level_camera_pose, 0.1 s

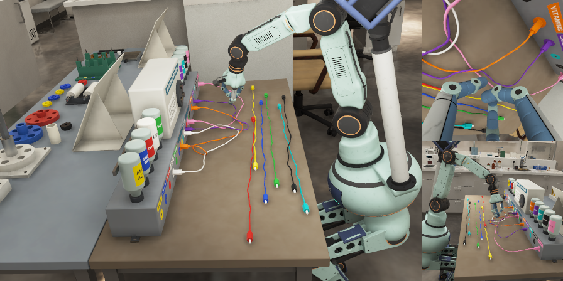R 20 668 1615, -19 92 34, -5 -36 93, 17, tips 0 -19 146, -10 -6 127, -17 9 147. Base. Camera 767, -4 47 88, 100 9 0
R505667654481592534495464593017t500500500i500500500m500500500 B500500500

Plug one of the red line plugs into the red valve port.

R507667653482591538511464592017
